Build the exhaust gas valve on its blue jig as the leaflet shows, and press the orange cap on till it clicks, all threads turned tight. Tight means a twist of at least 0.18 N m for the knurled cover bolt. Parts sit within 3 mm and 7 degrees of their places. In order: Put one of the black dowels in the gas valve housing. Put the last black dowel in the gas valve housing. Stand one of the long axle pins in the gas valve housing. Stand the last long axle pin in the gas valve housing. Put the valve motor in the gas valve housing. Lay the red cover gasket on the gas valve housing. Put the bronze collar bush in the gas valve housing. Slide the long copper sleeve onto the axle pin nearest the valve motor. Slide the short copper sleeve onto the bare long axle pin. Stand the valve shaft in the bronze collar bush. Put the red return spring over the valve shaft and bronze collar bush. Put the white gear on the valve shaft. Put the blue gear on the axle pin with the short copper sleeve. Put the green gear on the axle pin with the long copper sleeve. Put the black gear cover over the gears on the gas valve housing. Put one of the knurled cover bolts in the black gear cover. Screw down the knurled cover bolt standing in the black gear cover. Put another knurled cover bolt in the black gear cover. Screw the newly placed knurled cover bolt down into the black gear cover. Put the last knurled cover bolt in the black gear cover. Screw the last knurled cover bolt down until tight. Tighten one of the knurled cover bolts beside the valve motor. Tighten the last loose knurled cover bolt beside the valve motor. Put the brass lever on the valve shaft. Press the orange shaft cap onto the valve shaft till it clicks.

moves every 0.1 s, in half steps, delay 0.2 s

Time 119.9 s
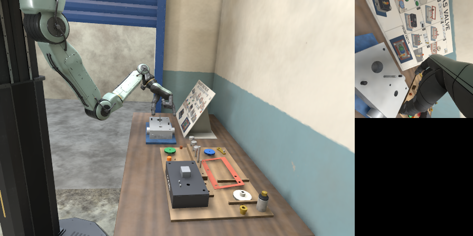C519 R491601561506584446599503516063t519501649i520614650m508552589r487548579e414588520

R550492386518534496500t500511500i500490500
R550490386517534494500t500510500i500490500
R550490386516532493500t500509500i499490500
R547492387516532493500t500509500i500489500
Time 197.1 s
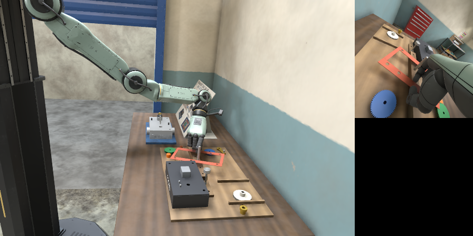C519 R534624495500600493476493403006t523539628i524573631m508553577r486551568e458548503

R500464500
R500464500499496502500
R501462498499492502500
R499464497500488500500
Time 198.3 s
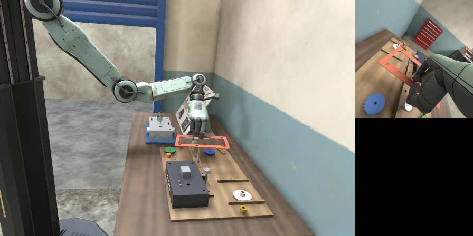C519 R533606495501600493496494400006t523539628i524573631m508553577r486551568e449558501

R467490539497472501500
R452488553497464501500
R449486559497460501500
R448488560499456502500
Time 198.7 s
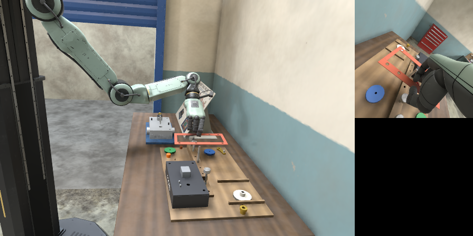C519 R529605500502600493510492401006t523539628i524573631m508553577r486551568e444561502

R448488560499456502500
R446492559497458501500
R448494560497458501500
R448498560499458502500
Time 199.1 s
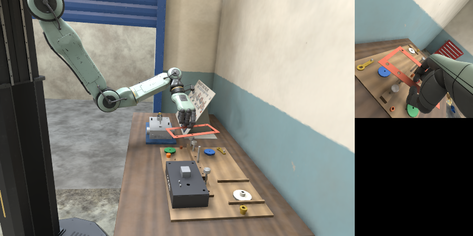C519 R518602514504600492542491410006t523539628i524573631m508553577r486551568e429570503

R448500560500458500500t500507497i502490495m500501499r500501499
R448502560500458500500
R448502560498456499500
R446502559498456499500
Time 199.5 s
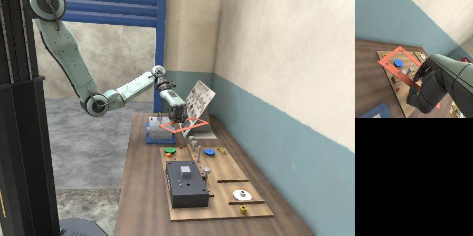C519 R506601527507599492569490428006t523538629i524573631m508554576r486552568e416576501

R446502559499458502500
R448502560499458502500
R450502561500458500500
R449504559500458500500
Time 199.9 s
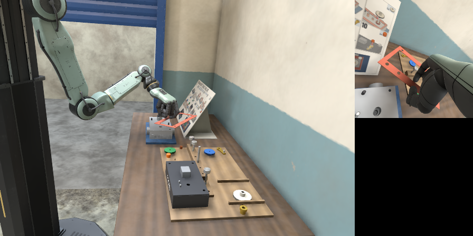C519 R495601541509599493588489454006t523538629i524573631m508554576r486552567e405579498

R447504558500456500500
R449502559501456498500
R449502559501458498500
R450506557500460500500
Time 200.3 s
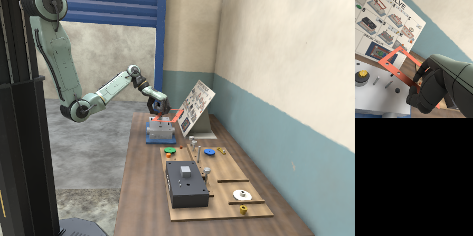C519 R484602554512599495598488486006t523538629i524573631m508554576r486552567e398581495

R457512549500464500500
R473526533502476501500
R488536514502490501500
R498540503
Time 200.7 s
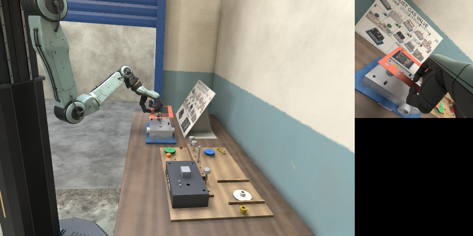C519 R474604566514599498598486514006t523538629i524573631m508554576r486552567e393582491

R502536501
R500534500
R500530500
R501518498
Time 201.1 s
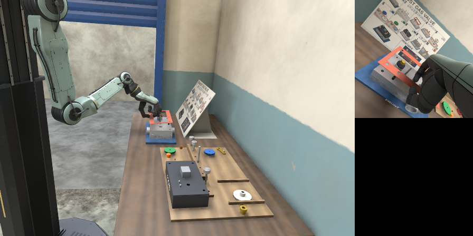C519 R473612567514599498598487516006t523538629i524573631m508554576r486552567e392583489

R501506498
hold
hold
R500508500
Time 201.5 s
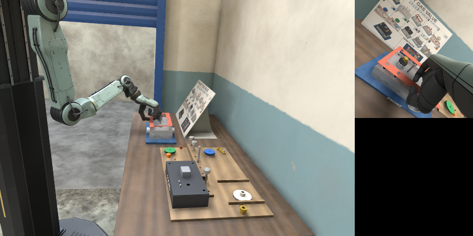C519 R473616567514599499598487516006t523538629i524573631m508554576r486552567e391583488

R502518501
R502520501
R500516500
R500510500
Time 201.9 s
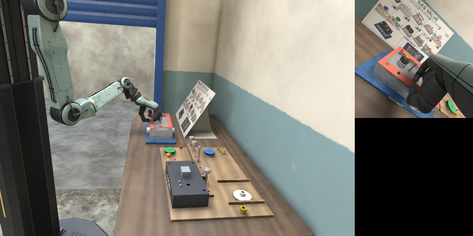C519 R473618567514599499598487516006t523538629i524573631m508554576r486552567e391583488

hold
Rt499506498
hold
Rt499505498i502492495m500499501r500499501
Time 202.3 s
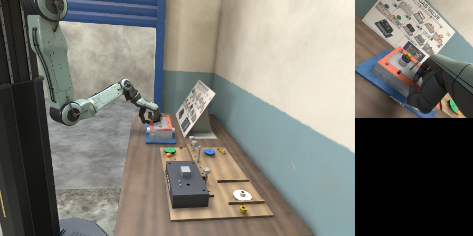C519 R473620567514599499598487516006t523538629i524573631m508554576r486552567e391583487

Rt499502499i501495497m500499503r500499502
Rm500499504r500498504
Rm500499504r500499504
Rm500499503r500499503
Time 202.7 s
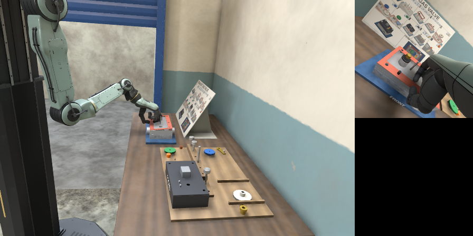C519 R473620567514599499598487516006t522538629i524572631m508553578r486551569e391583487

Rt499502499i500497498m500500501r500500501
R498500499500498500500t500501500i500499500m500501499r500500499
Rt500499500i500501500m500501498r500500498
hold
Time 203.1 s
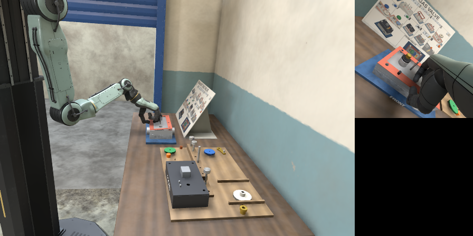C519 R473620567514599499598487516006t522538629i524572631m508553581r486550572e391583487

Rt500498500i500501500
Rt500498500i500502500
Rt500496500i499505500m500499502r500500501
Rt500498500m500499506r500499505
Rm500500507r500499507
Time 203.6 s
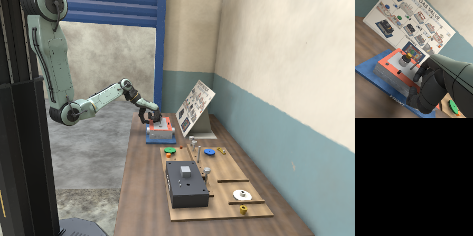C519 R473620567514599499598487517009t522536629i524574631m508553579r486550570e391583487

Ri500501500m500500506r500499506
Rm500500504r500500504
Rm500500503
hold
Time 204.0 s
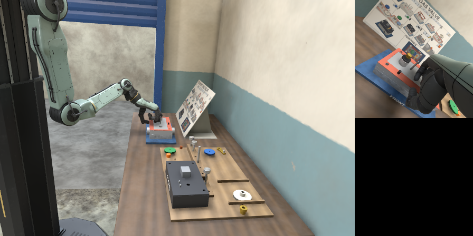C519 R473620567514599499598487517012t522534629i523578631m508553586r487548577e391583487

R500494500r500500501
R496478500
R494462499
R496446500
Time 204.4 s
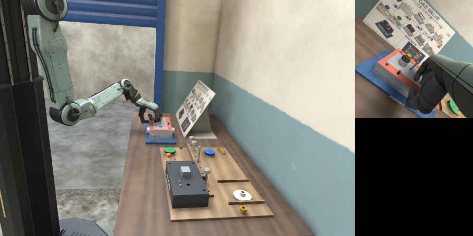C519 R473619567514599499598487517012t522534629i523578631m508553589r486549579e391583487

R497438501
R497446501
R500462500
R500480500
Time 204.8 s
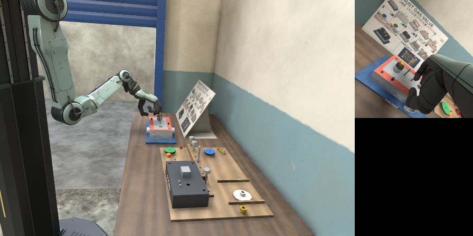C519 R472607567514599499598486517012t522534629i523578631m508553589r486549580e392583489

hold
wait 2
Rt500499503i499502504
Rt500490513i497514514
Rt500475519i496531518
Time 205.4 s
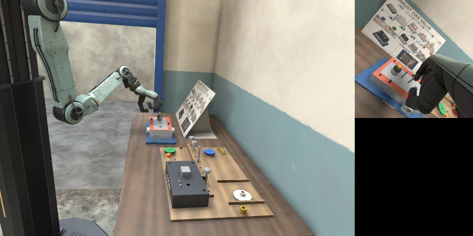C519 R472603567514599499598487517012t522534629i523578631m508553589r486549580e393582490

Rt501464515i498535512
Rt499468506i500526503
Rt498480500
Rt497491499i500507499
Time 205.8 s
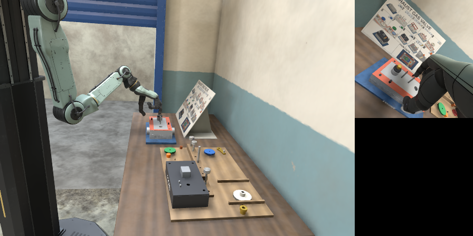C519 R472603567514599499598487517054t522509648i519610650m508553589r486549580e393582490

Rt498495499
hold
Rt499500500i500499500
R507488488500502500500t500504501i500496501
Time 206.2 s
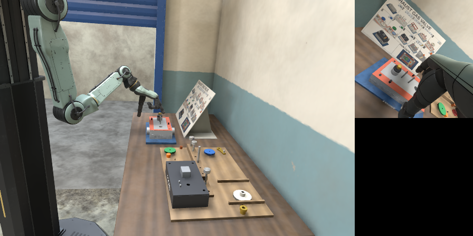C519 R472603567514599499598487517081t520488648i520624649m508553589r486549580e393582490

R517472470t500508501i500494501
R534470443499504502500t500510501i500494500
R549478415499506502500t500510500i500495499
R558486400502506501500t500510500
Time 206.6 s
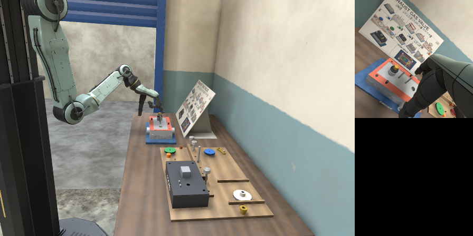C519 R474601564514599499598487516073t519492649i520615651m508553589r486549580e393582490

R561494394502506501500t500510500i500499498
R559498393499506502500t500510500i500497499
R561498394499506502500t500511500i500493500
R561500394499506502500t500510500i500491500
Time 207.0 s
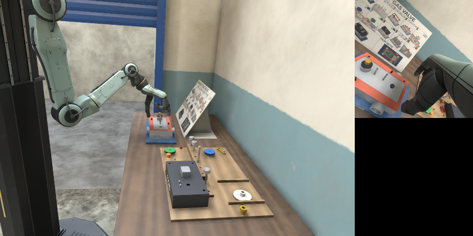C519 R485597543512599499599488512057t519505649i520609651m508553589r486549580e392583485

R561500394498508499500t500510500i500490500
R561500394498508499500t500509500i500490500
R561500394500506500500t500508500i500490500
R560498396500506500500t500507500i500490500
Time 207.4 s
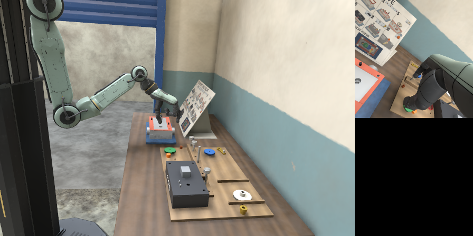C519 R499597520510599499599490507039t519518649i520599650m508553589r486549580e394583482

R561498394497508501500t500502500i500494500
R561500394499508502500t500503500i500495500
R561500394499506502500t500503499i500495499
R561498394500506500500t500499500i500498500
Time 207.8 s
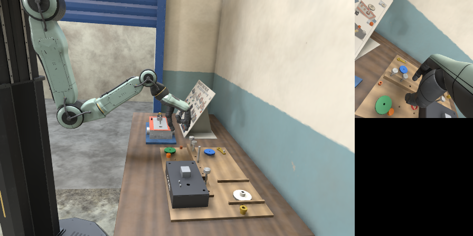C519 R512597496509600499600491503025t519526649i520587650m508553589r486549580e401582480

R563498395500508500500t500501500
R561500394497508501500
R560500396497506501500t500501500
R562502397500506500500
